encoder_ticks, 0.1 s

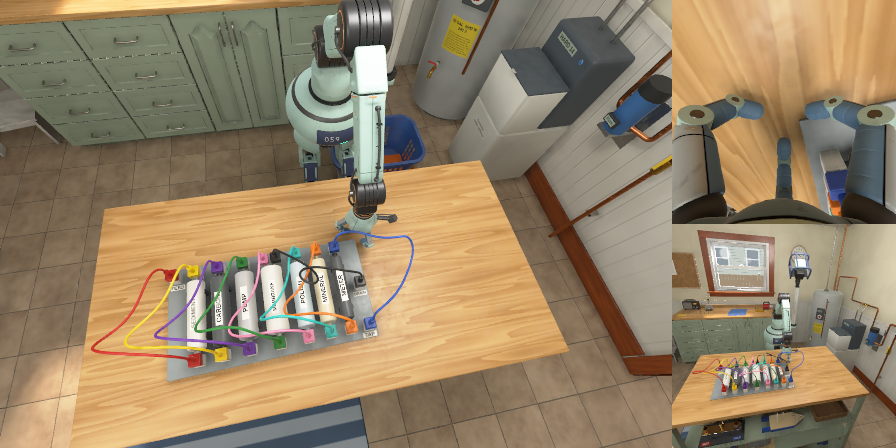R joints 1 39 103 1 33 43, 491 -9 16, -1 0 -100, 71 -70 -1, 50, tips 0 -33 134, 28 17 133, -28 17 134. Torso joints 304. Base. Camera 884 -197 937, -42 12 -90, 19 98 4
2060,2495,3218,2056,2419,2534,50,0,-33,134,28,17,133,-28,17,134,304,0,0,2048

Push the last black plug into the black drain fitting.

2060,2502,3217,2056,2412,2534,50,0,-33,134,29,17,134,-29,17,133,304,0,0,2048
